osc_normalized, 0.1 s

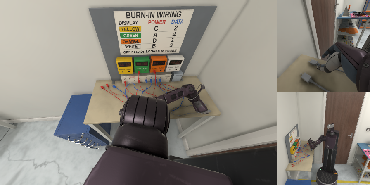R -316 -458 38, -67 -22 -71, -32 95 0, 15, tips 13 20 104, 13 58 106, 5 36 62, -8 34 55, -18 33 50. Base. Head -78 52. Camera 64 -77 605, 13 -60 -79, -98 -21 0

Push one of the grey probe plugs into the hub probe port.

[-0.039, -0.014, -0.029, -0.007, 0.006, 0.000, 0.64, 0.000, 0.000, 0.000, 0.000, 0.000, 0.000, 0.000, 0.000, 0.000, 0.000, 0.000, 0.000, 0.000, 0.000, 0.000, 0.000, 0.000, 0.000, 0.000, 0.000]
